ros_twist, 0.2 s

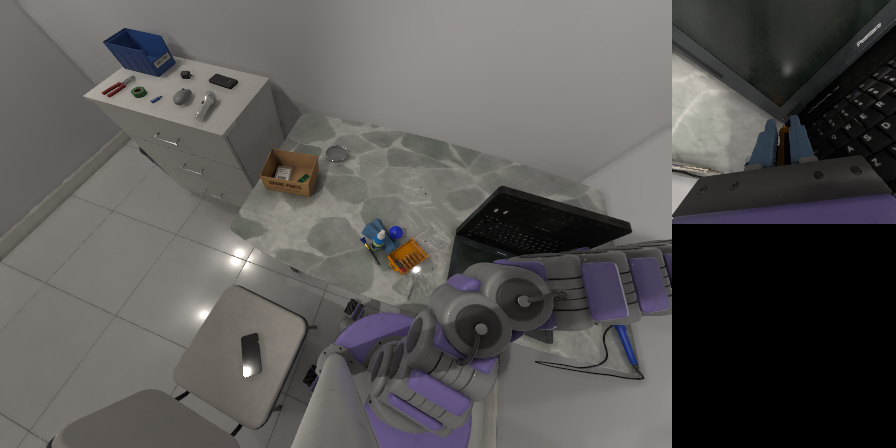R 601 -341 58, 23 4 -97, 39 91 13, 19. Base. Camera 22 175 796, 38 24 -89, 54 -84 0

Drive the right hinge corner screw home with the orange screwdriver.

twist: {linear: {x: 0.000, y: 0.004, z: 0.000}, angular: {x: 0.02, y: 0.00, z: -0.07}}
gripper: {position: 0.000}
cmd_vel: {linear: {x: 0.000, y: 0.000}, angular: {z: 0.00}}
